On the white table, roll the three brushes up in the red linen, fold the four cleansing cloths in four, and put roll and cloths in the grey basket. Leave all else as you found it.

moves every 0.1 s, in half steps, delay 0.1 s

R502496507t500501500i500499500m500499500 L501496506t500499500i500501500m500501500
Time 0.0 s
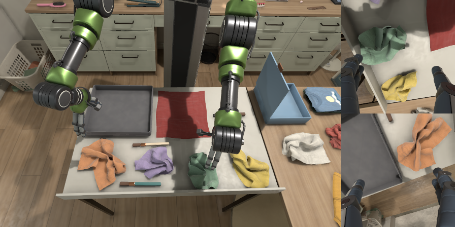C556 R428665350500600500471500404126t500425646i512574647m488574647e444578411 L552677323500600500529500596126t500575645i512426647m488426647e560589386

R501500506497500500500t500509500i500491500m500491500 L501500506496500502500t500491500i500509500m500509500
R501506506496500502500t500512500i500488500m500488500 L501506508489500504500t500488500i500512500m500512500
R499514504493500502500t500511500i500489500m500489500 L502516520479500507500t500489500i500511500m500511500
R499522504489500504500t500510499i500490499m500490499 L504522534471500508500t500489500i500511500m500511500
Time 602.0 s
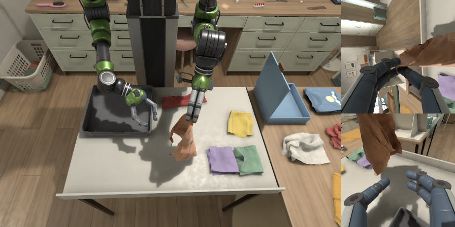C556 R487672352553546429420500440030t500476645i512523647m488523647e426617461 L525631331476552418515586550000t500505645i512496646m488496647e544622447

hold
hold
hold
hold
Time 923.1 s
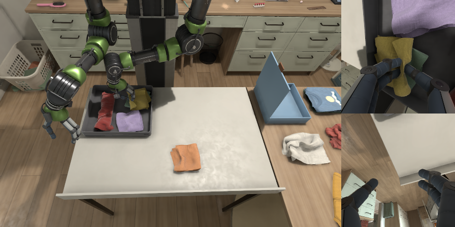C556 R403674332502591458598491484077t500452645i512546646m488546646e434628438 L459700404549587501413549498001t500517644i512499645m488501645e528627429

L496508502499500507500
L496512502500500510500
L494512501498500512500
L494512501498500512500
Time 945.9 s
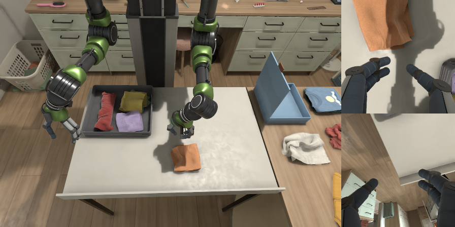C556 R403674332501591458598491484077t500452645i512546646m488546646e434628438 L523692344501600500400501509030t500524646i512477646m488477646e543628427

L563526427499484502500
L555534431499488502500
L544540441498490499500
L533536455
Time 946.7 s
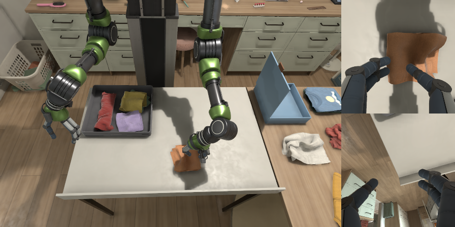C556 R403674332501591458598491484077t500452645i512546646m488546646e434628438 L537702327500600499400500497030t500524646i512477647m488477646e545626411

hold
L499498502
hold
L503500502
L506504502
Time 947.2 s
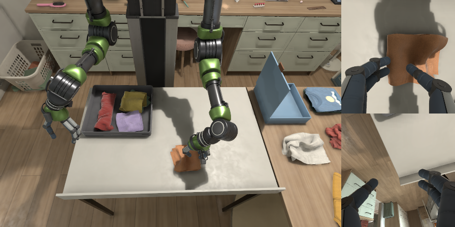C556 R403674332501591458598491484077t500452645i512546646m488546646e434628438 L537702326500600500400500497030t500524646i512477646m488477646e545626411

L509510502500502500500
L512516502
L510520503
L508520503500502500500
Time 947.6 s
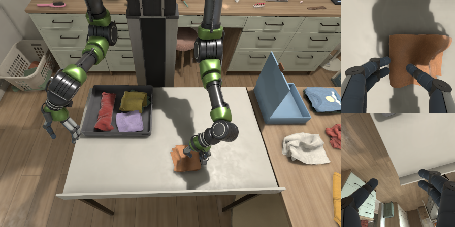C556 R403674332501591458598491484077t500452645i512546646m488546646e434628438 L539704326500600500400500498030t500524646i512477646m488477646e546625410

L503518502
L502514501
L502510501
hold
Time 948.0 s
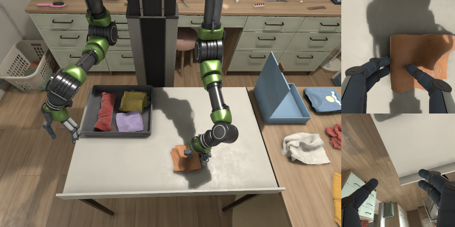C556 R403674332501591458598491484077t500452645i512546646m488546646e434628438 L539707326500600500400500499030t500524646i512477646m488477646e546625409

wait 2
L499500502
L499506502
L499512502
L500516503
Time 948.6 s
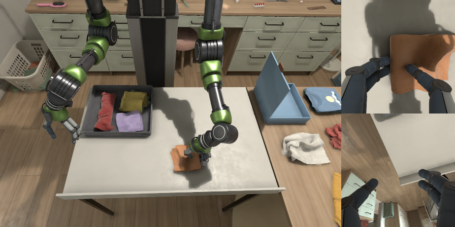C556 R403674332501591458598491484077t500452645i512546646m488546646e434628438 L539708327500600500400500499030t500524646i512477646m488477646e546625408

L500518503
L500516503
L500514503501500498500
L502508504
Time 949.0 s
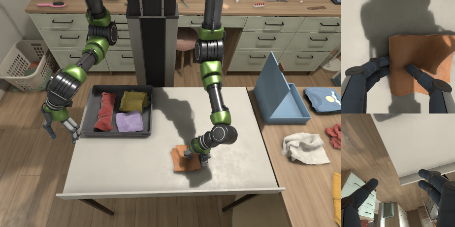C556 R403674333501591458598491484077t500452645i512546646m488546646e434628438 L539710326499600500400499499029t500523645i512477647m488477646e546625407

L503506502t500502501
hold
hold
Lt500502501
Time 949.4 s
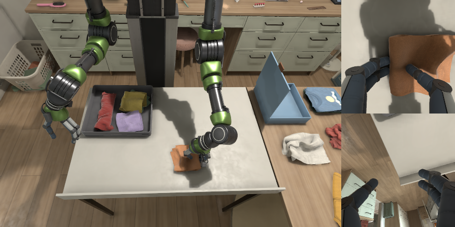C556 R403674332501591458598491484077t500452645i512546646m488546646e434628438 L539710326499600500400499499029t500523645i512477647m488477646e546625407

Lt500502502
Lt500502502
hold
Lt500496500i500505500m500505500
L502506504t500495500
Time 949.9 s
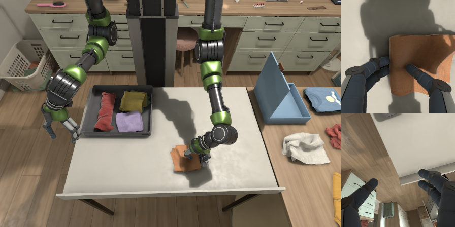C556 R403674333501591458598491484077t500452645i512546646m488546646e434628438 L539709326499600500400499499029t500523646i512477647m488477646e546625407

Lt500495500i500505500
L502504504t500501500i500505500m500505500
Lt500501500i500505500m500505500
L502506504i500506500m500505500
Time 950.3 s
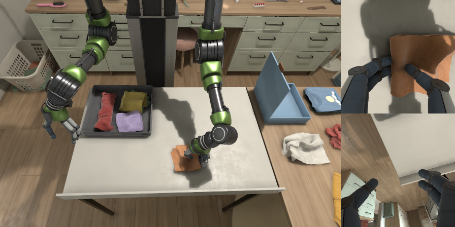C556 R403674332501591458598491484077t500452645i512546646m488546646e434628438 L539709326499600500400499499023t500522646i512481647m488481647e546625407

Li500506500m500506500
Li500507499m500506499
Li500507499m500506499
Li500507499m500506500
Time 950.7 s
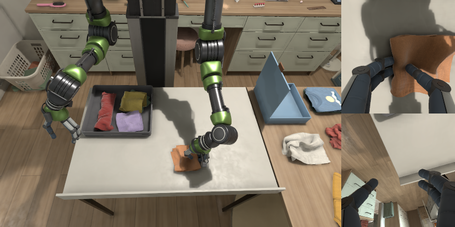C556 R403674332501591458598491484077t500452645i512546646m488546646e434628438 L539709326500600500400500499019t500523645i512486647m488487647e546625407

Li500507499m500505500
Li500507499m500505500
Li500507499m500506499
Lm500506499
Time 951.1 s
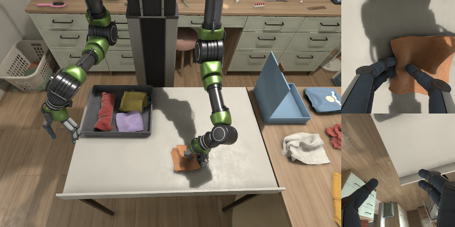C556 R403674332501591458598491484077t500452645i512546646m488546646e434628438 L539709326500600500400500499015t500523645i512491647m488490647e546625407

Li500506499m500507499
L499504504i500506499
Li500506499m500507499
L499506504t500496499i500504498m500505498
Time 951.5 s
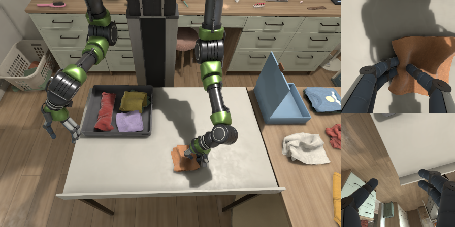C556 R403674332501591458598491484077t500452645i512546646m488546646e434628438 L539709326500600500400500499012t500523646i512495648m488494648e546625407

Lt500489497i500508496m500509496
Lt500484494i500512493m500513493
L500504503t500484495i500513494
hold
L502502504
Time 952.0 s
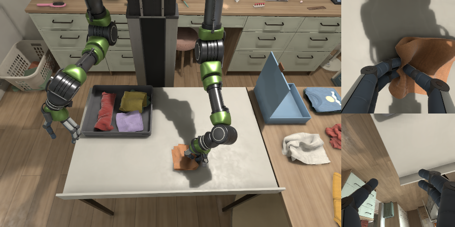C556 R403674332501591458598491484077t500452645i512546646m488546646e434628438 L539710326500600500400500499001t500517643i512498645m488500645e546625407

L502504504m500508496
L502506504
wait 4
L502506504
hold
hold
L500492503
L502484504
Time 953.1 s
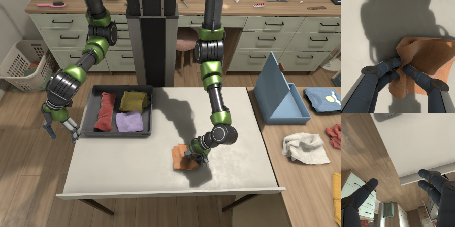C556 R403674332501591458598491484077t500452645i512546646m488546646e434628438 L539710326500600500400500499001t500517644i512499646m488500645e546625407

L501468506
L499454504t500489496
L496444505
L493442505
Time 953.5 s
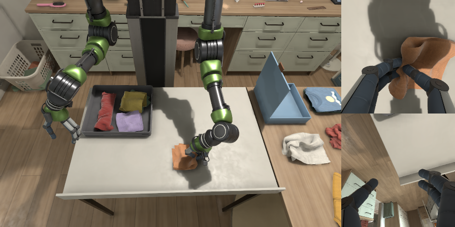C556 R403674332501591458598491484077t500452645i512546646m488546646e434628438 L539705327500600500400500499000t500517644i512500645m488500645e546625409

L491442505500498500500
L488444506
L487444507
L485444509500498500500
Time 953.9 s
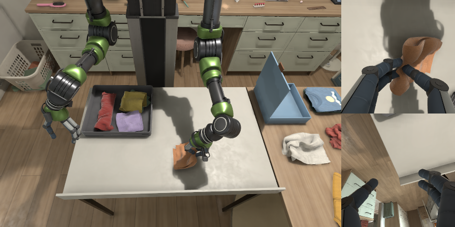C556 R403674332501591458598491484077t500452645i512546646m488546646e434628438 L538695327500600500400500498000t500517644i512500645m488500645e545626412

L484444510500498497500
L483444512
L482446513499500494500
L480448515501500493500
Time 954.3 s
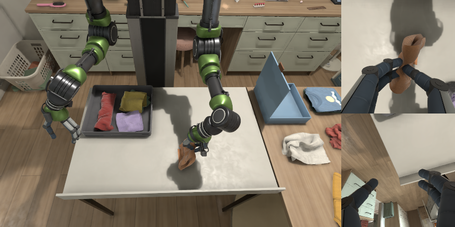C556 R403674332501591458598491484077t500452645i512546646m488546646e434628438 L535685329502600500400502497000t500517644i512500645m488500645e544627416

L480452515500500490500
L479456517500500490500
L483466515500500490500
L487476513
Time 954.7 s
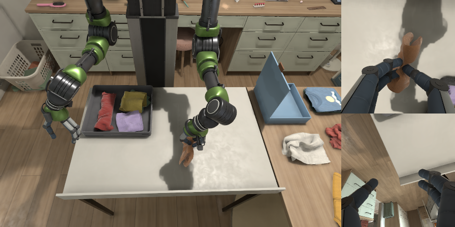C556 R403674332501591458598491484077t500452645i512546646m488546646e434628438 L532678331507600500400507497000t500516644i512500645m488500645e543627418

L494486508
L498492506
hold
hold
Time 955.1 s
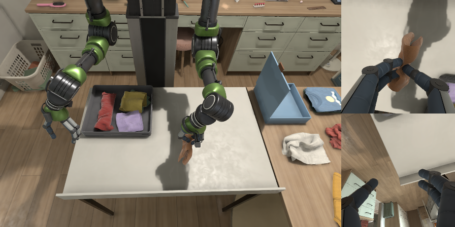C556 R403674332501591458598491484077t500452645i512546646m488546646e434628438 L531676332509600500400509497000t500516644i512500645m488500645e543627419

hold
hold
hold
hold
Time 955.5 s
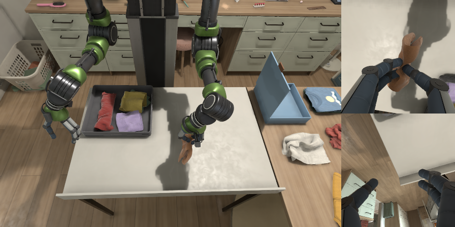C556 R403674332501591458598491484077t500452645i512546646m488546646e434628438 L531676332509600500400509497000t500516644i512500645m488500645e543627419

hold
hold
hold
hold
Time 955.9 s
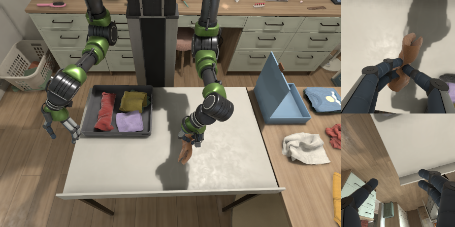C556 R403674332501591458598491484077t500452645i512546646m488546646e434628438 L531676332509600500400509497000t500516644i512500645m488500645e543627419

hold
hold
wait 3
L490500513501498496500
L477500523501496493500
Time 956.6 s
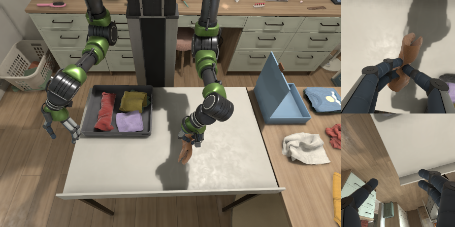C556 R403674332501591458598491484077t500452645i512546646m488546646e434628438 L531676332509600500400509497000t500516644i512500645m488500645e543627419

L460500540502496488500
L451500553500494487500
L445502563501494486500
L443504565500492484500
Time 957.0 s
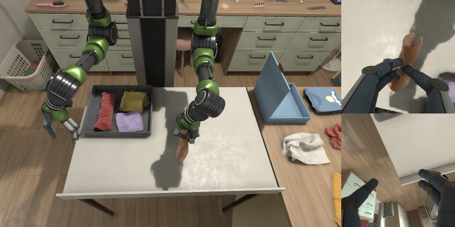C556 R403674332501591458598491484077t500452645i512546646m488546646e434628438 L526677337514599501401514495000t500516644i512500645m488500645e542628423

L445506569502492484500
L448508569502490484500
L451510571502490484500
L451510571501490486500
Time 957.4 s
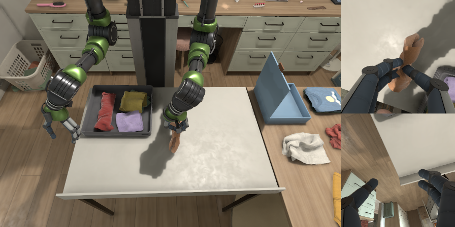C556 R403674332501591458598491484077t500452645i512546646m488546646e434628438 L516678349524597503404524490000t500516644i512500645m488500645e543628433

L453512572501492486500
L451510571501494486500
L450512570501496486500
L448512566503498487500
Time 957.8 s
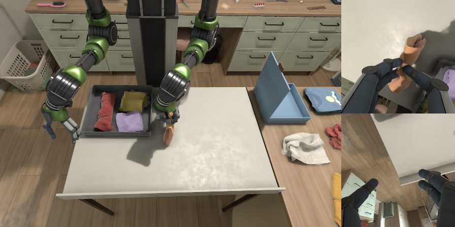C556 R403674332501591458598491484077t500452645i512546646m488546646e434628438 L510679359532595505406532487000t500516644i512500645m488500645e544628437

L449512561503498490500
L452510554502500491500
L461506543501500493500
L471504533
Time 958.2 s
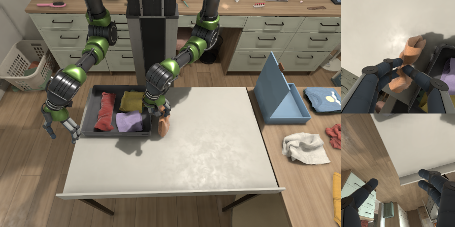C556 R403674332501591458598491484077t500452645i512546646m488546646e434628438 L501681369538592506409539486000t500516644i512500645m488500645e546628438

L483502522
hold
hold
hold
